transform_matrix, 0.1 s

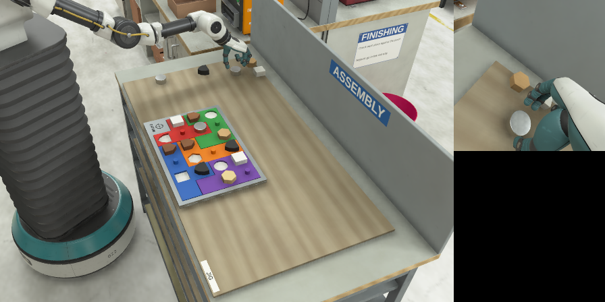R 623 -478 55, 0 0 -100, 90 -43 0, 51, tips 15 14 124, 24 80 126, 6 80 125, -10 40 66, -21 39 59. Base. Camera -551 -1486 1021, 55 49 -68, 67 -74 0
matrix: 0.433 0.902 0.000 0.623 0.902 -0.433 0.003 -0.478 0.003 -0.001 -1.000 0.055; gripper: 0.051; thumb: 0.015 0.014 0.124; index: 0.024 0.080 0.126; middle: 0.006 0.080 0.125; ring: -0.010 0.040 0.066; little: -0.021 0.039 0.059
base: 0.000 0.000 0.000

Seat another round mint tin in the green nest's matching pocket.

matrix: 0.433 0.901 0.000 0.624 0.901 -0.433 0.003 -0.478 0.003 -0.001 -1.000 0.053; thumb: 0.015 0.013 0.124; ring: -0.010 0.040 0.065; little: -0.021 0.040 0.059
